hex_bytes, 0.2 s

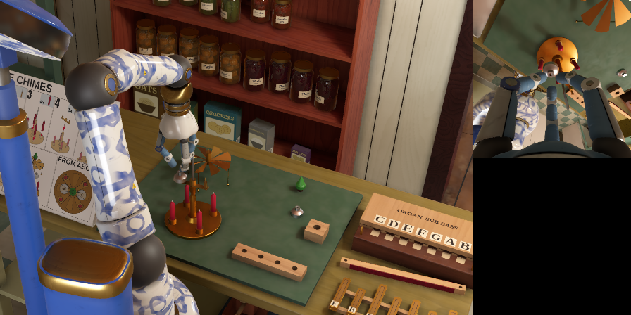R -97 1062 1442, 4 100 -2, 99 -4 -16, 19, tips 0 -19 146, 14 8 146, -15 8 146. Base. Camera 1246, 2 59 81, 100 -4 0

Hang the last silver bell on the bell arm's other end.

80C86D6247F881766ED728008008008008008007F180C805800800800
